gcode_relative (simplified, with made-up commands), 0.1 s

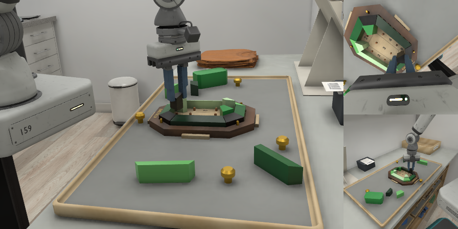R 428 179 90, 0 1 -100, -47 -88 0, 21. Camera 832 -497 340, -50 79 -35, 86 51 -7

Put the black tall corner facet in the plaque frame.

G91 G1 X0.0 Y0.1 Z-2.7 A0.0 B0.0 C0.0 S0.0
